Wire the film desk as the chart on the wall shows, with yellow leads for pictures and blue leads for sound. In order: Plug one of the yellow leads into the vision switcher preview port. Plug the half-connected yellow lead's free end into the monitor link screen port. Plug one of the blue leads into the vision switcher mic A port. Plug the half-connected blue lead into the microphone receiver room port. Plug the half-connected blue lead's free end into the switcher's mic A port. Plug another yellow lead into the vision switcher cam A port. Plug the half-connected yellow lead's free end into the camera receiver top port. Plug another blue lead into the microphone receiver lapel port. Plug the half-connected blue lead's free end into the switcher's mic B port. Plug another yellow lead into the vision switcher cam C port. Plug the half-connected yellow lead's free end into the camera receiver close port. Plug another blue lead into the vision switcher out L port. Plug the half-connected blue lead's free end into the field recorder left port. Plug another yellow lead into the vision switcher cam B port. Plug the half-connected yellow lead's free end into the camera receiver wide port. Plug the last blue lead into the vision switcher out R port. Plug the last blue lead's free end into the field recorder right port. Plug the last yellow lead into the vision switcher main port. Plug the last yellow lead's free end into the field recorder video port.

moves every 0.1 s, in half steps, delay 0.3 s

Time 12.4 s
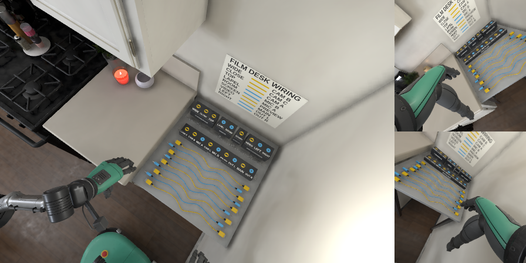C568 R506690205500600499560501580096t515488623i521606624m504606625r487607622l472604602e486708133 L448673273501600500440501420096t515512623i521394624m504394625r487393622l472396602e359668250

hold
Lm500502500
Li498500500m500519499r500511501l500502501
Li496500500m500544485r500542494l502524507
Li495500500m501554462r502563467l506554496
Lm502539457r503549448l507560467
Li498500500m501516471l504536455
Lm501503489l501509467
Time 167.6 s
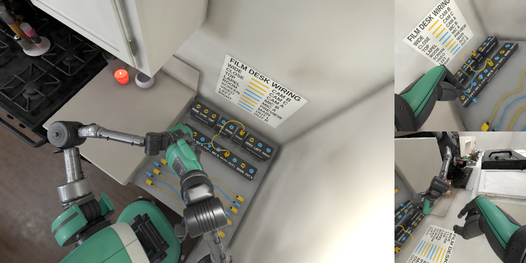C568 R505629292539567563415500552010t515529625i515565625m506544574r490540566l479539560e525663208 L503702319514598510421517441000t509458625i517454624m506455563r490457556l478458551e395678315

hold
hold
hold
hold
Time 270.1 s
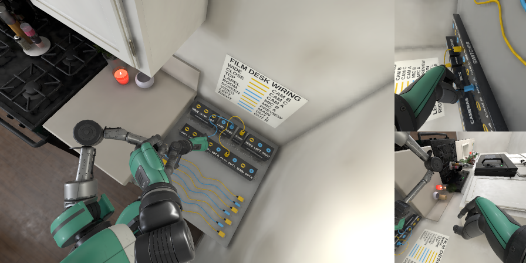C568 R489610283539567564415499553010t515529625i515565625m506544574r490540566l479539560e510643198 L525738336520565573403502525000t512459624i516444625m506455562r490458556l478458551e411683318

hold
L496516506
L498506504
L500500502t504489496i502513495r500499500
L500494502t503495499i501507498m500501502r500500501l501501501
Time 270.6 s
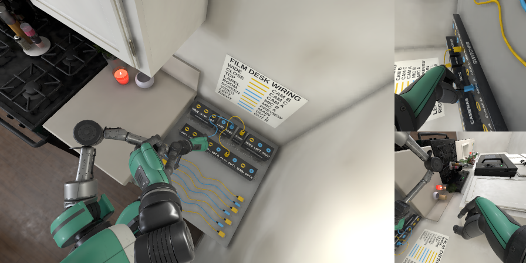C568 R489610283539567564415499552010t515529625i515565625m506544574r490540566l479539560e510643198 L525738336520565573403503525000t512458624i516444625m506455562r490458556l478458551e411683318

L500496500m500501503r500500502l501501502
L500500500m500500502
L500502502t502498499i501504499m500500502r500501502l500500503
Lt502506500i500497500m500503505r500503504l500501503
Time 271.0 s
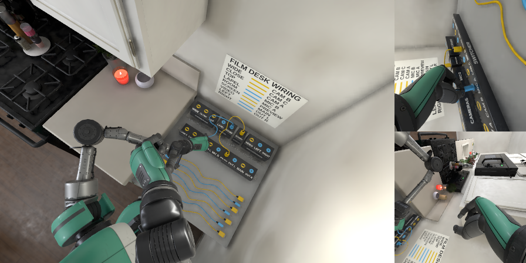C568 R490610284539567564415499552010t515529625i515565625m506544574r490540566l479539560e510643198 L525737336519566573403501524000t513459624i516444625m506455563r490457556l478458551e412682318

Lt502511500i499493500m500501505r500502507l501502506
Lt501511500i499492499l500501505
Lt500506500i499494500m500500502l500501504
Lm500500502r500500502
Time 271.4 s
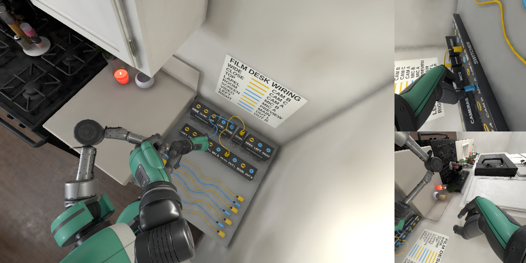C568 R489610284539567564415499552010t515529625i515565625m506544574r490540566l479539560e510643198 L525737336519566573403501524000t515462624i516442626m506457568r490460561l478460555e412682318

Li499500500m500500502r500500501
L500498496i500501500m500500502
L497492486m500500502
L494484475
L491478469m500499501
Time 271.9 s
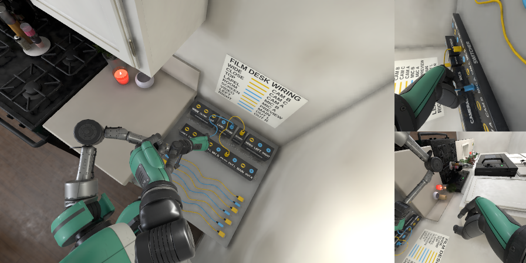C568 R489610284539567564415499552010t515529625i515565625m506544574r490540566l479539560e510643198 L525737336519566573403501524010t515471624i515435625m506457572r490460566l479461560e412682318

L491474469e492484495
L492474473500502502500e497480494
L496478480
L497484490
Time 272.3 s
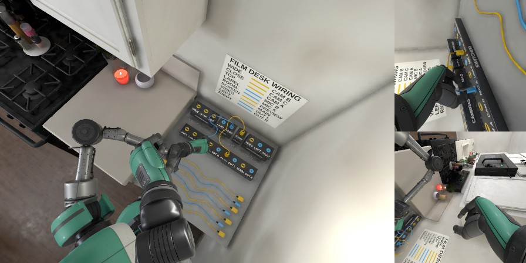C568 R490610284539567564415499552010t515529625i515565625m506544574r490540566l479539560e510643198 L524734331519566573403501524009t515471624i515436625m507457574r490460566l479461560e411681318

L498496496
hold
hold
hold
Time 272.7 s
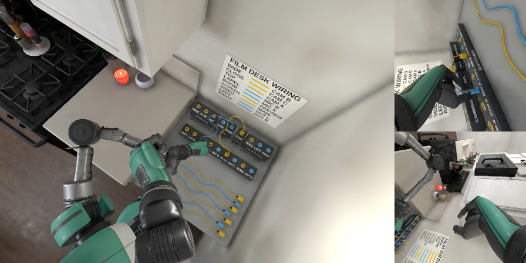C568 R489610284539567564415499552010t515529625i515565625m506544574r490540566l479539560e510643198 L523730327519566572403500525010t515471624i515436625m507456574r490460566l479461560e410678317

hold
L489464493
L477432488
L454424478
L436444471
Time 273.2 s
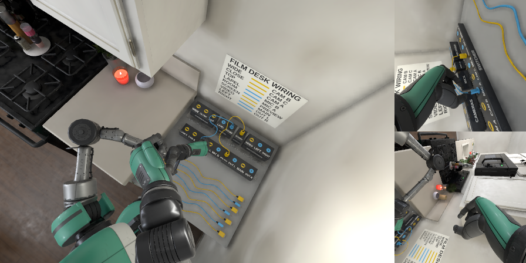C568 R490610284539567564415499552010t515529625i515565625m506544574r490540566l479539560e510643198 L523730328519566572403500525010t515471624i515436625m507456574r490460566l479461560e410678317

L438488471e448508494
L454528478
L475532488
hold
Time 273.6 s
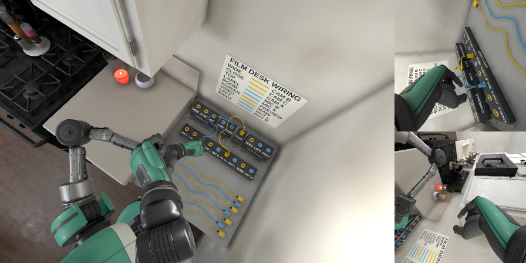C568 R490610284539567564415499552010t515529625i515565625m506544574r490540566l479539560e510643198 L514717323519566573403501525010t515471624i515436625m507456574r490460566l479461560e400676315

hold
L500500498
hold
B498504502
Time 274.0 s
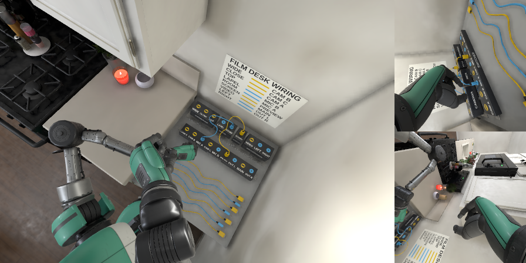C568 R490610284539567564415499552010t515529625i515565625m506544574r490540566l479539560e509643198 L508721320519566573403500525010t515471624i515436625m507456574r490460566l479461560e394679315

B495512505
B492521509
B488529513
B485536516
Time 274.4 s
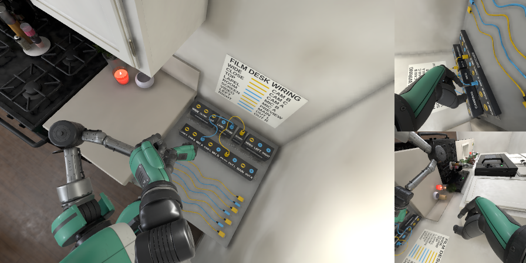C568 R489610284538567564415499552010t515529625i515565625m506544574r490540566l479539560e509643198 L507721320519566573403500525010t515471624i515436625m507456574r490460566l479461560e394679315

B483541518
B482544519
B481545520
B482544520
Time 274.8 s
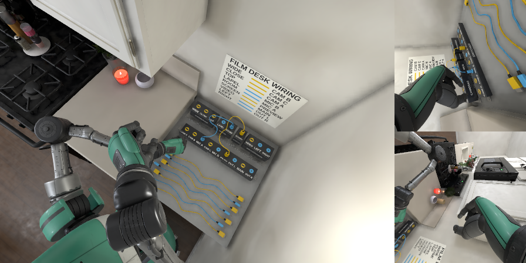C568 R475610292536567565413499549010t515529625i515565625m506544574r490540566l479539560e498643207 L492721329516566573402500521010t515471624i515436625m507456574r490460566l479461560e379679320

B483542519
B484538517
B486533515
B489526512
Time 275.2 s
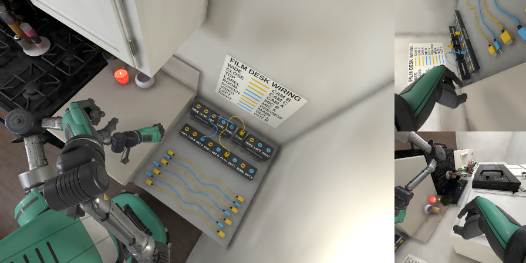C568 R451610304533567567410500544010t515529625i515565625m506544574r490540566l479539560e479643220 L465721341512566574401500516010t515471624i515436625m507456574r490460566l479461560e353679325

B493518508
B496510504
hold
hold
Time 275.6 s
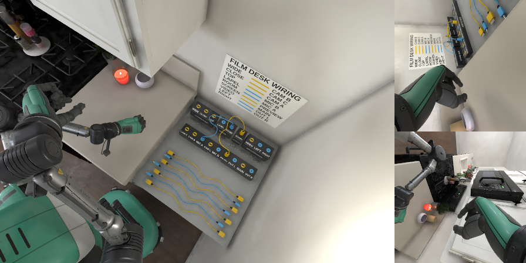C568 R431610311530567568408500540010t515529625i515565625m506544574r490540566l479539560e464643229 L444721350509566574401501511010t515471624i515436625m507456574r490460566l479461560e334679329

hold
hold
hold
R504510500498504506500
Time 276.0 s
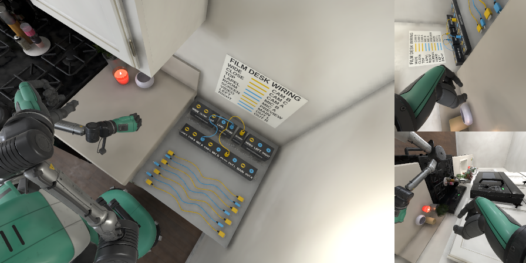C568 R429610312529567568408500539010t515529625i515565625m506544574r490540566l479539560e461643231 L442721351508566574401500510010t515471624i515436625m507456574r490460566l479461560e330679329

R512524501497510512500t500499500e537510489
R524540502494516520500e555518485
R530552501492518527500i500501500
R536564501491520531500
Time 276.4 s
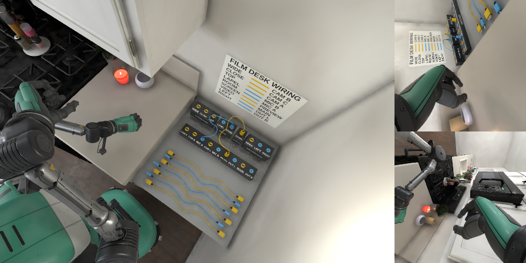C568 R429610312529567568408499540010t515529625i515565625m506544574r490540566l479539560e462644231 L441721351508566574401500510010t515471624i515436625m507456574r490460566l479461560e330679329

R540576503489522531500
R544586504490522529500
R548592502490522529500e574556474
R550594502489522531500e569556468
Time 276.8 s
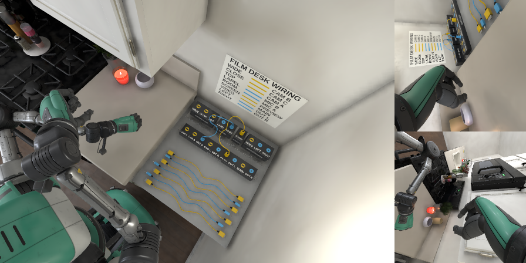C568 R435622313524575561416485552011t515528625i515565625m506544574r490540566l479539560e476650228 L442721351508566575401500510010t515471624i515436625m507456574r490460566l479461560e330679329

R550592502489522531500t501499500
R550594502489522531500
R550594504489524531500t500499500i500501500
R550594504490524529500
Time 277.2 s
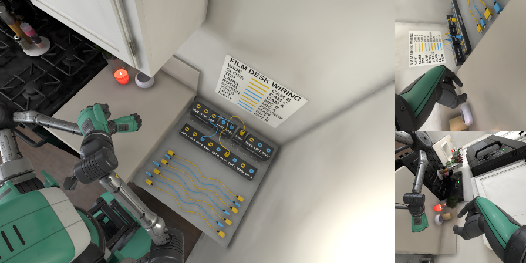C568 R444641313516584551431472567011t515528625i515565625m506544574r490540566l479539560e492662223 L442721351508566574401500510010t515471624i515436625m507456574r490460566l479461560e330679329

R550592502490522529500e538554459
R550594502490522529500
R550594502489522531500t500499500i500501500
R550594504489522531500
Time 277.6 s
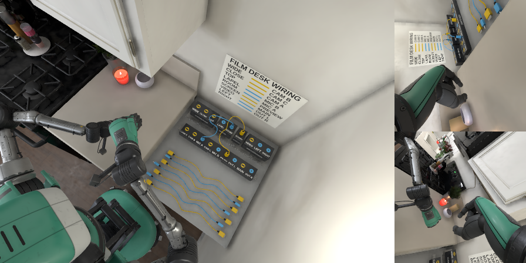C568 R454662314504590543451464579013t515527625i515566625m506544574r490540566l479539560e502675217 L442721351508566574401500510010t515471624i515436625m507456574r490460566l479461560e330679329

R550594504488522529500
R550596502488522529500e515546463
R548596502490522529500i499501500e511540463
R550594502490522529500
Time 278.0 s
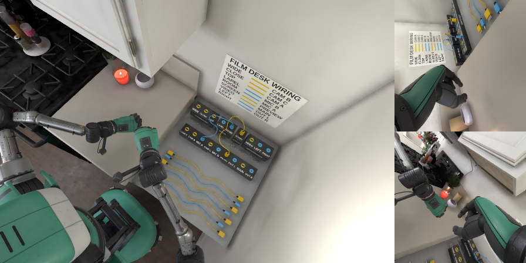C568 R463680314492592537470462587013t515527625i516566625m506544574r490540566l479539560e509687209 L442721351508566574401500510010t515471624i515436625m507456574r490460566l479461560e330679329

R548594502490522529500t500499500
R548596502490522529500
R546594502490524529500i500501500
R542588502488524529500
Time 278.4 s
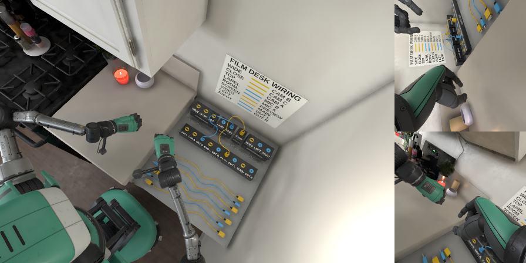C568 R475703315476592531495466594014t515527625i515567625m506544574r490540566l479539560e511696201 L442721351508566575401500510010t515471624i515436625m507456574r490460566l479461560e330679329

R536582501488522529500e499526486
R534574501490522529500
R530566501490522529500
R524558500488522529500
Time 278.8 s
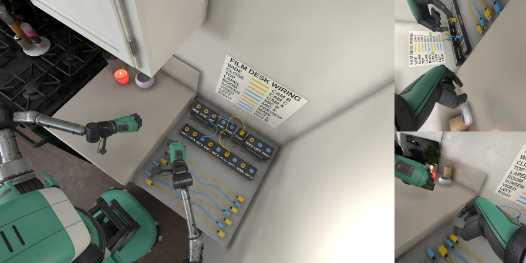C568 R483723315461587529518476595015t515526625i515568625m506544574r490540566l479539560e512706196 L442721351508566574401500510010t515471624i515436625m507456574r490460566l479461560e330679329

R520550500488522527500
R516542501492518521500
R512532501495512516500
R506522501497506508500
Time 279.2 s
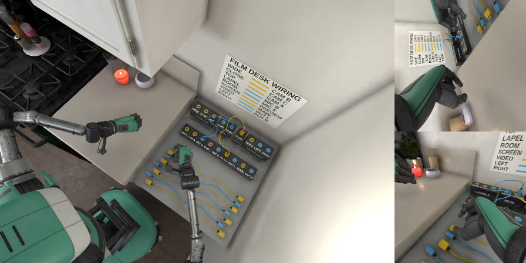C568 R489735315449581529535488593015t515526625i515568625m506544574r490540566l479539560e511711194 L442721351508566574401500510010t515471624i515436625m507456574r490460566l479461560e330679329

R504516500
hold
R500502500500500500500
hold
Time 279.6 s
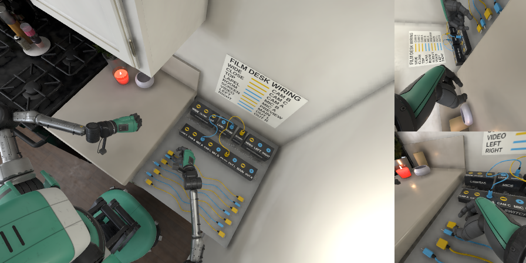C568 R492744315441574531546500589015t515526625i515568625m506544574r490540566l479539560e511714194 L442721351508566574401500510010t515471624i515436625m507456574r490460566l479461560e330679329

hold
R500498498
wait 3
R492504505498494496500
R485510511497488492500
R481516512495484490500
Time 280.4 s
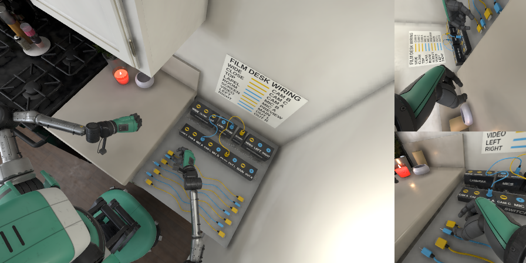C568 R492745315441574531546500589015t515526625i515568625m506544574r490540566l479539560e511714194 L442721351508566574401500510010t515471624i515436625m507456574r490460566l479461560e330679329

R483522513495484490500
R485524509497486492500e498500524
R490526505497488494500
R494520503
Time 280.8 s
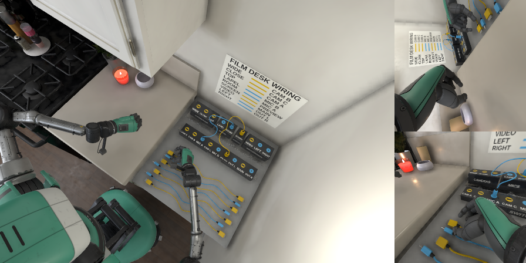C568 R490747317442577527541500591015t515526625i515568625m506544574r490540566l479539560e511715197 L442721351508566575401500510010t515471624i515436625m507456574r490460566l479461560e330679329

R494518501
hold
hold
Rt499503500i500497500
